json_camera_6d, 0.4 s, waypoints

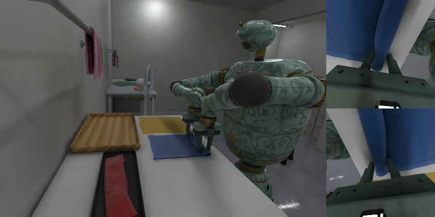R 154 141 923, -7 97 24, -97 -1 -24, 38. L 184 180 783, -7 96 27, 97 1 24, 38. Base. Camera 386, 6 -96 -26
{"right": {"position": [0.154, 0.141, 0.923], "rotation": [0.225, 0.253, -0.941, -0.972, -0.013, -0.236], "gripper": 0.038}, "left": {"position": [0.184, 0.180, 0.783], "rotation": [-0.233, -0.279, 0.932, 0.970, 0.005, 0.245], "gripper": 0.038}, "base": [0.000, 0.000, 0.000]}

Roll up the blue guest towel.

{"right": {"position": [0.154, 0.141, 0.923], "rotation": [0.225, 0.253, -0.941, -0.972, -0.013, -0.236], "gripper": 0.032}, "left": {"position": [0.184, 0.181, 0.783], "rotation": [-0.233, -0.278, 0.932, 0.970, 0.006, 0.245], "gripper": 0.032}, "base": [0.000, 0.000, 0.000]}
